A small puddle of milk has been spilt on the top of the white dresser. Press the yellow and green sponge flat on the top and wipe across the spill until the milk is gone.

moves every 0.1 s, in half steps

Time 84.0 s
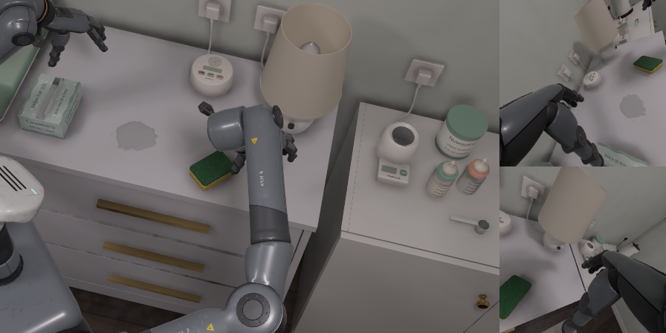C556 R539798456500600499584501555096t517487622i529606624m506607625r482607621e532761355 L436793517500600500417499445096t517513622i529394623m506393625r482393621e360812477

R500502500 L500502500m500501500r500501500
L512506492500506500500t500495502i499506501m500506500r501506500e498484506
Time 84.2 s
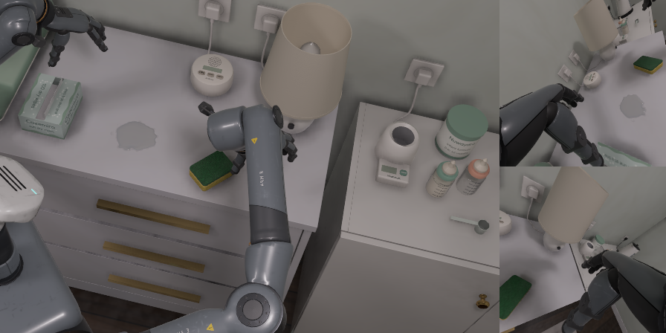C556 R539798456500600499584501555096t517487622i529606624m506607625r482607621e532761355 L436793517500600500416499445096t517513622i529394624m506394625r482394621e360812477

L533510481500514500500t500489502i499511501m500512500r501512500e494470508
L551514472500522500500t500494502i500503501m500502500r501506500e498466512
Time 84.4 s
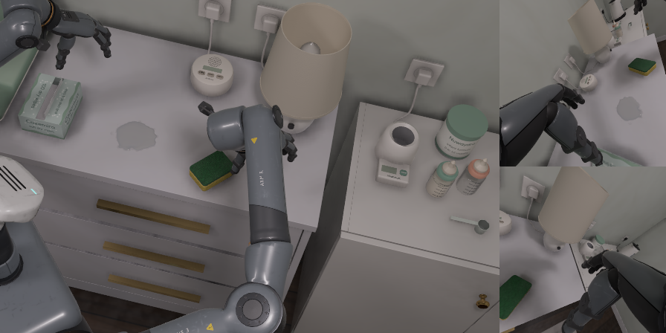C556 R539798456500600499584501555096t517487622i529606624m506607625r482607621e532761355 L441795515499600500413499451087t517506624i528402625m506401625r483402621e359810477

R500502498 L565518467500530500500t500479503i499510502m500507500r501506500e509470518
L572520463500534500500t500497500i500503500m500503500
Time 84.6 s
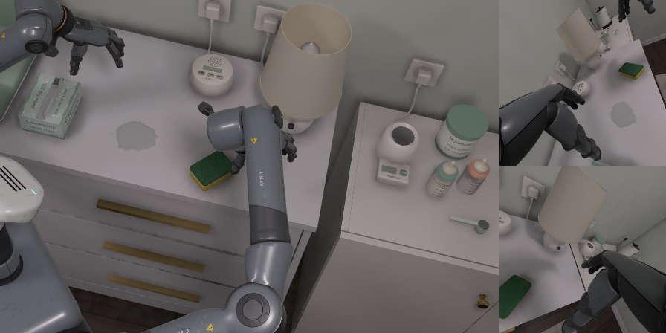C556 R539798456500600499584501555096t517487622i529606624m506607625r482607621e532761355 L448797511499600500408499462078t517498626i528405626m506402625r483403621e360807479

L574520463500534498500t500490501i500507501m500505500
L574520463500536498500t501480499i499511500m500507500e533482527
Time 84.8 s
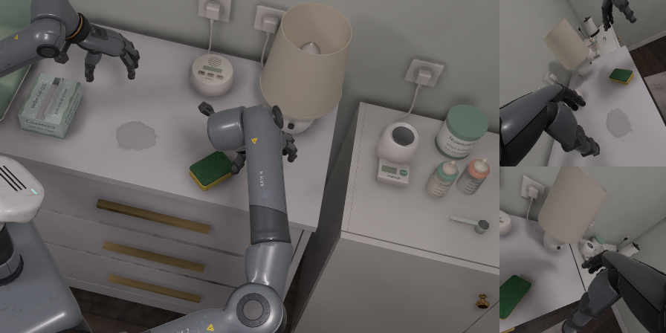C556 R539798456500600499584501555096t517487622i529606624m506607625r482607621e532761355 L457799507499600500403499475073t517496625i528407626m506405625r483405621e362805481

L574518461500536498500t500505499i500497499m500501500e539478530
L574518461500534498500t500496500i500502500m500504500
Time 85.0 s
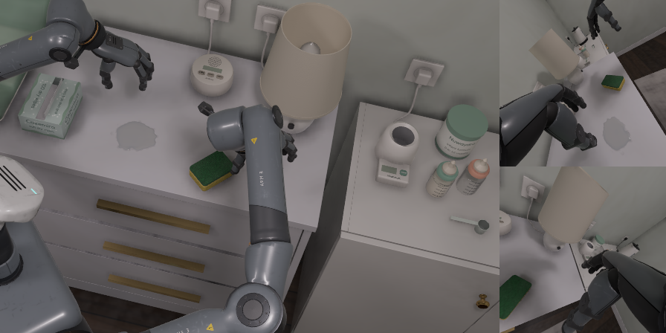C556 R539798456500600499584501555096t517487622i529606624m506607625r482607621e532761355 L465800502499600500401499488064t517490625i527410626m506407625r483405621e366803484

L574520461500534498500t499516498i501493499m500497500
L574518463500534498500t500509498
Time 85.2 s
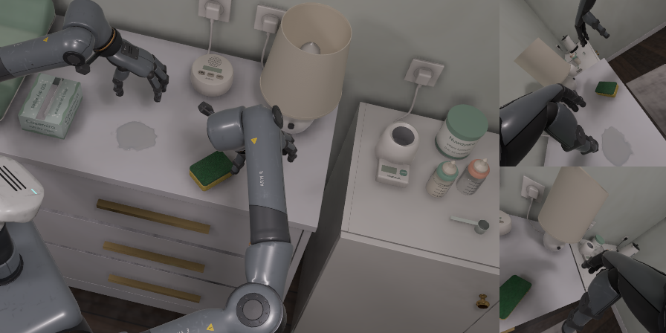C556 R539798456500600499584501555096t517487622i529606624m506607625r482607621e532761355 L473802498499600500400499501071t517495625i528408626m506407625r483405621e370799487

L574518463500536498500
L574518463500536498500
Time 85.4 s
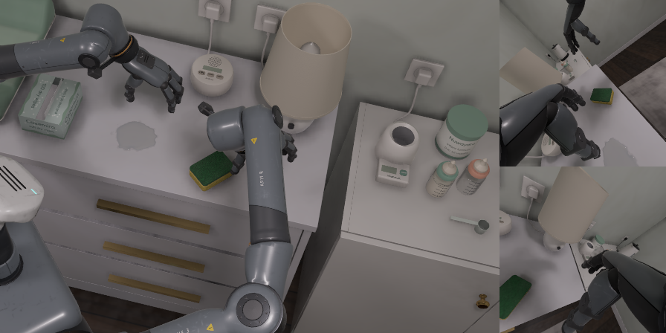C556 R539798456500600499584501555096t517487622i529606624m506607625r482607621e532761355 L481804494499600500401499515078t517501624i528406625m506405625r483405621e375795490

L574520463500534498500
L574522461500534498500
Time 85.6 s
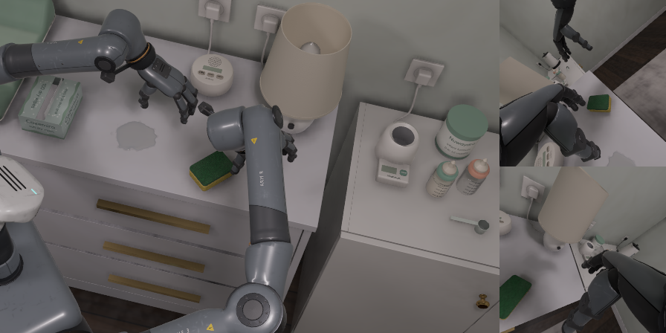C556 R539798456500600499584501555096t517487622i529606624m506607625r482607621e532761355 L489806490499600500404499527079t517501623i528406625m506405625r483405621e383794493

L574522461498534498500
L574526463498534498500
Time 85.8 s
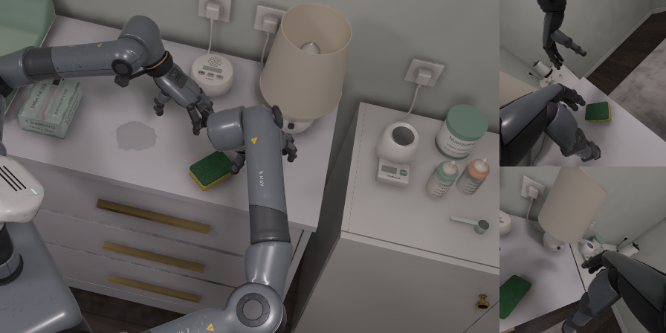C556 R539798456500600499584501555096t517487622i529606624m506607625r482607621e532761355 L497809486499600500408499540079t517501623i528406625m506405625r483405621e392797495

L571532465500536498500
L565540465502536498500
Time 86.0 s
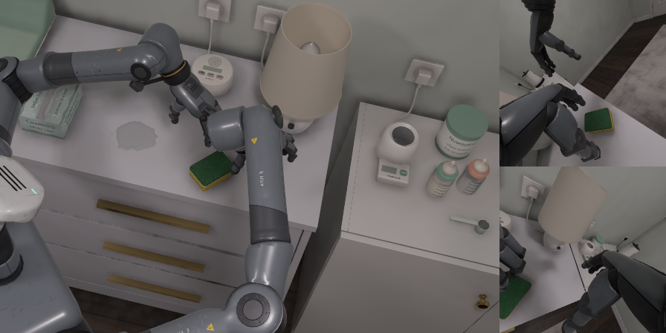C556 R539798456500600499584501555096t517487622i529606624m506607625r482607621e532761355 L505813482499600500415499553079t517501623i528406625m506405625r483405621e402800495

L561548466502534498500
L551552474500534498500
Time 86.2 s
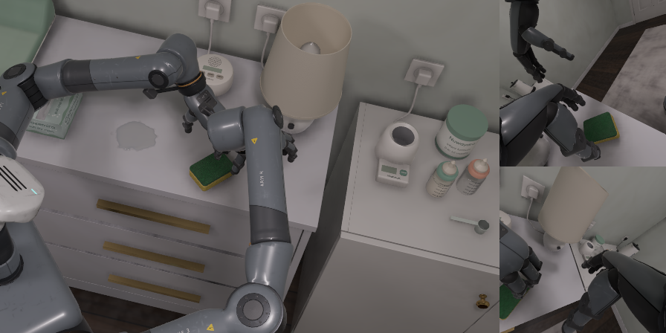C556 R539798456500600499584501555096t517487622i529606624m506607625r482607621e532761355 L512818479499600500423499563079t517501623i528406625m506405625r483405621e410803494

L535554481500534498500
L518546489500530498500
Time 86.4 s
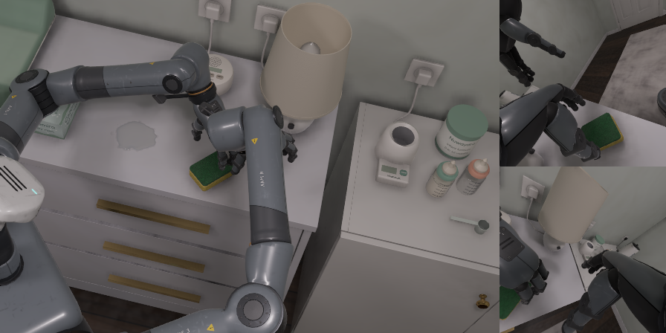C556 R539798456500600499584501555096t517487622i529606624m506607625r482607621e532761355 L515824477500600500432500573079t517501623i528406625m506405625r483405621e416805493

L508534496500524500500
L502520500500516500500
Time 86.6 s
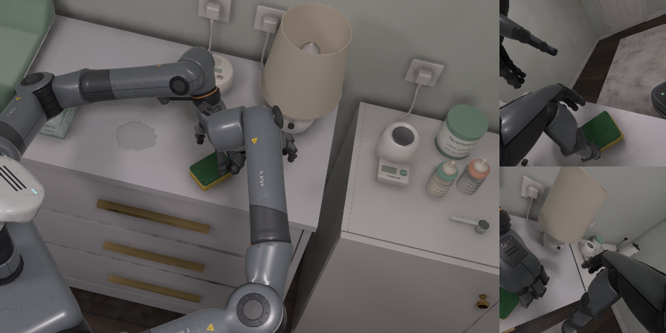C556 R539798456500600499584501555096t517487622i529606624m506607625r482607621e532761355 L516827477500600500438500578079t517501623i528406625m506405625r483405621e419807492

L500510500
hold
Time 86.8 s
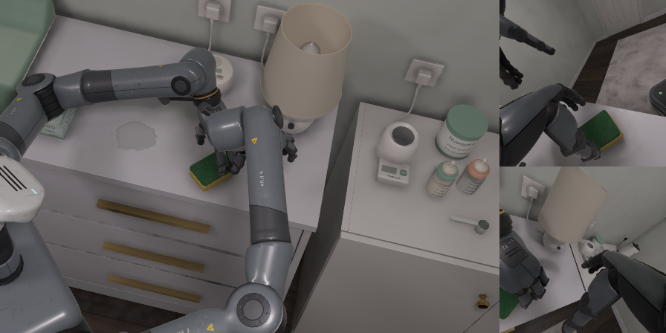C556 R539798456500600499584501555096t517487622i529606624m506607625r482607621e532761355 L516827477500600500439500579079t517501623i528406625m506405625r483405621e419807492

hold
L500506500
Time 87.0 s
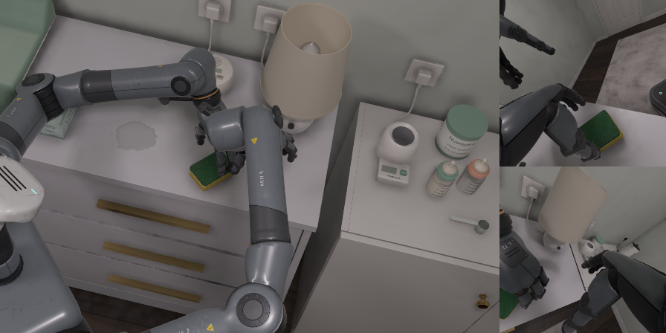C556 R539798456500600499584501555096t517487622i529606624m506607625r482607621e532761355 L516828477500600500439500579079t517501623i528406625m506405625r483405621e419807492

L500524502500496500500
L502544502500494500500
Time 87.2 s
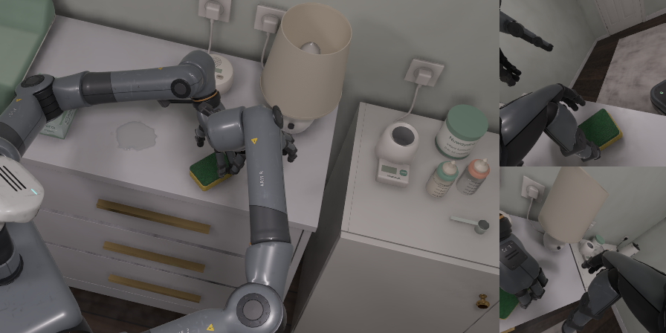C556 R539798456500600499584501555096t517487622i529606624m506607625r482607621e532761355 L516831477500600500437500578079t517501623i528406625m506405625r483405621e418808492

L502556502
L500558500
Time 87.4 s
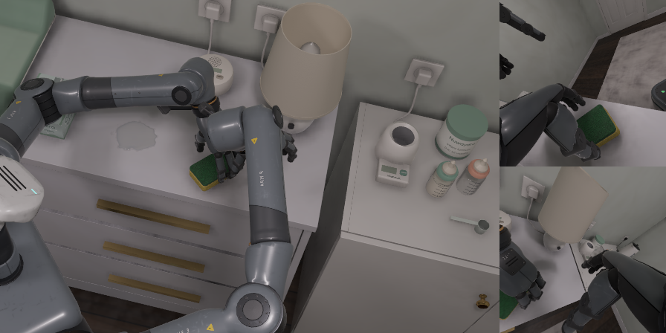C556 R539798456500600499584501555096t517487622i529606624m506607625r482607621e533761355 L516837477500600500437500578079t517501623i528406625m506405625r483405621e418810491

L500550500
L500534500
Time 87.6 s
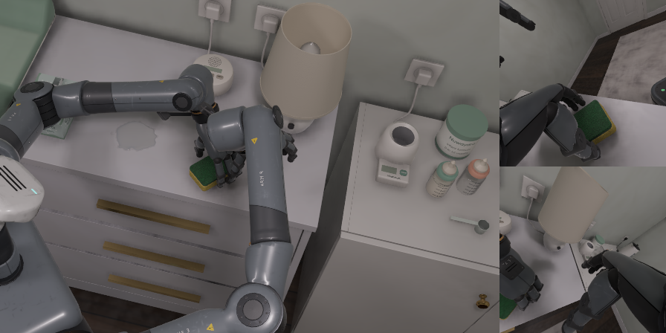C556 R539798456500600499584501555096t517487622i529606624m506607625r482607621e533761355 L516842477500600500437500578079t517501623i528406625m506405625r483405621e417812491

L500518500
hold
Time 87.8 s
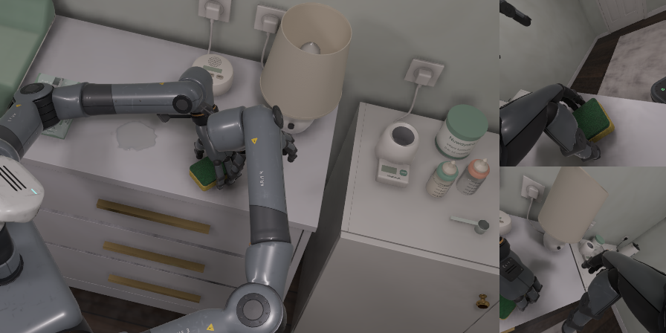C556 R539798456500600499584501555096t517487622i529606624m506607625r482607621e533761355 L516843477500600500437500578079t517501623i528406625m506405625r483405621e417813490

L500502500
hold
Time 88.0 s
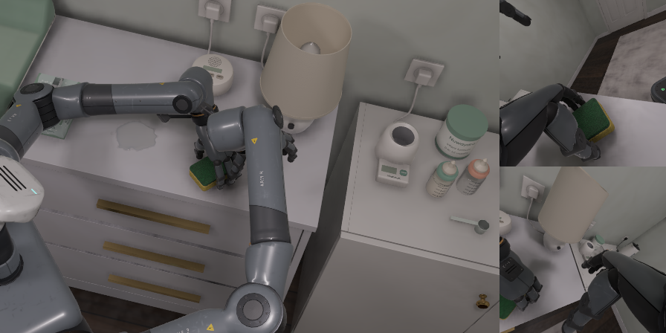C556 R539798456500600499584501555096t517487622i529606624m506607625r482607621e533761355 L516843477500600500437500578079t517501623i528406625m506405625r483405621e417813490

hold
hold
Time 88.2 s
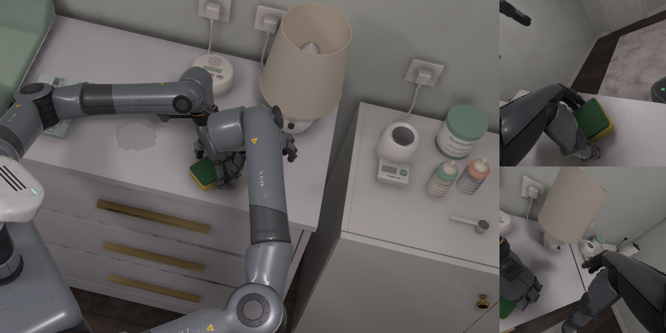C556 R539798456500600499584501555096t517487622i529606624m506607625r482607621e533761355 L516843477500600500437500578079t517501623i528406625m506405625r483405621e417813490

Lt500493500i500504499m500505500r500505500
Lt500487500i499509499m500511500r501511500
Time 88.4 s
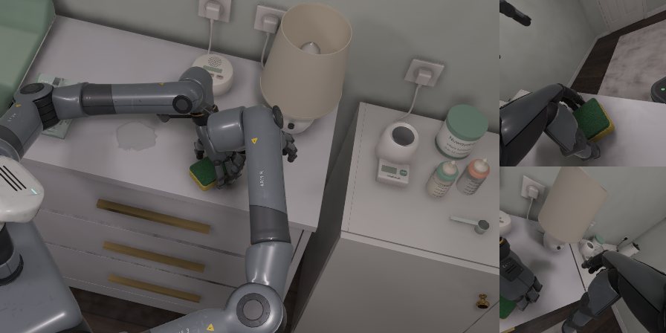C556 R539798456500600499584501555096t517487622i529606624m506607625r482607621e533761355 L516843477500600500437500578074t517498623i528408625m506408625r483408621e417813490

Lt500487500i499511500m500512500r501512500
Lt500498500i500501500m500503500r501506500
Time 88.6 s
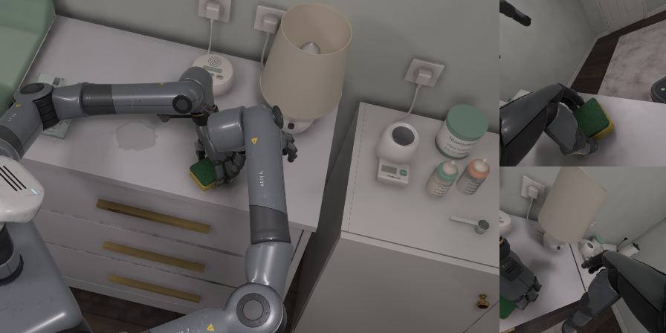C556 R539798456500600499584501555096t517487622i529606624m506607625r482607621e533761355 L516843477500600500437500578060t517491623i527415625m506415625r484415621e417813490

Lt500488499i499507500m500503499r500506500
Lt501473497i499515499m500507499
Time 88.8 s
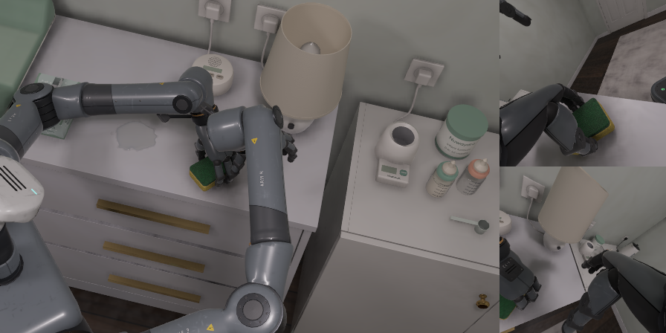C556 R539798456500600499584501555096t517487622i529606624m506607625r482607621e533761355 L516843477500600500437500578057t517489623i527416625m506415624r484417621e417813490

Lt503459491i498524497m500512498
Lt503463490i498522496m500513498r501506500
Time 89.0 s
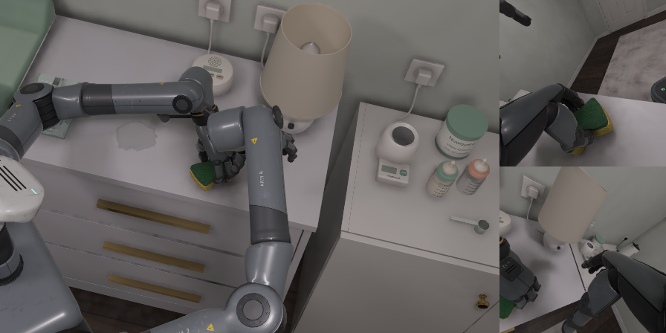C556 R539798456500600499584501555096t517487622i529606624m506607625r482607621e533761355 L516843477500600500437500578033t518472622i526425624m506421624r484418621e417813490

Lt502475492m500512498r501510500
Lt501488497i499512498m500510499r501512500
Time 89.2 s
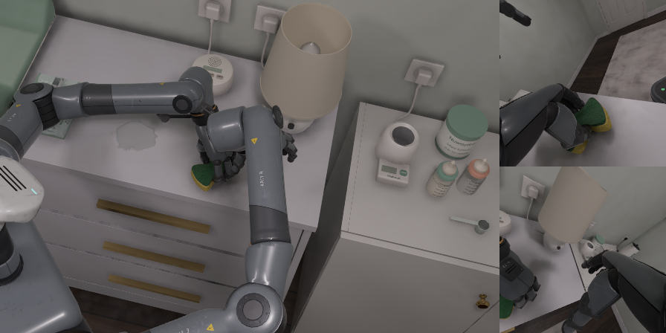C556 R539798456500600499584501555096t517487622i529606624m506607625r482607621e533761355 L516843477500600500437500578024t518467621i526428624m506425623r485423621e417813490

Lt500497500i499507500m500506500r501510500
Lt500499500i500505500r501508499
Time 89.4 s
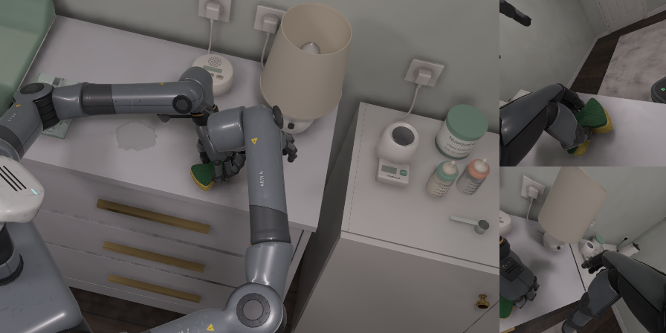C556 R539798456500600499584501555096t517487622i529606624m506607625r482607621e533761355 L516843477500600500437500578028t518472622i526428624m506426624r485427622e417813490

Lt500498500r501507499
Lt500497500i500504500m500503500
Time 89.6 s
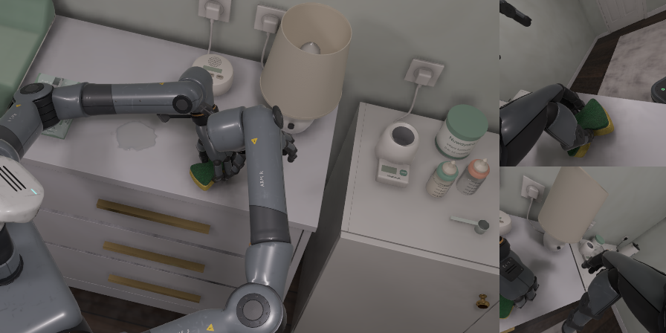C556 R539798456500600499584501555096t517487622i529606624m506607625r482607621e533761355 L516843477500600500437500578032t518476623i526428625m506427624r485430621e417813490

Lt500497500
L500506500t499496499i500503499m500502500
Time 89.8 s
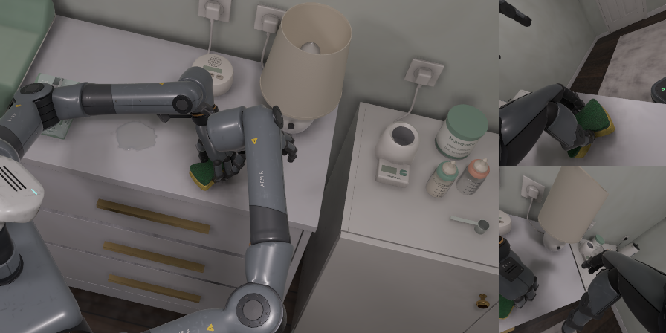C556 R539798456500600499584501555096t517487622i529606624m506607625r482607621e533761355 L516843477500600500437500578035t518479624i526427625m506427624r485430621e417813490

Lt499496499
Li500503499
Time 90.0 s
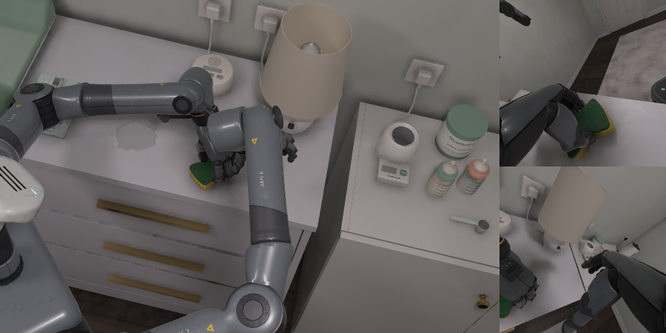C556 R539798456500600500584501555096t517487622i529606624m506607625r482607621e533761355 L516843477500600500437500578037t517481624i526427625m506427624r485431621e417813490

Lt500495499
Lm500501500
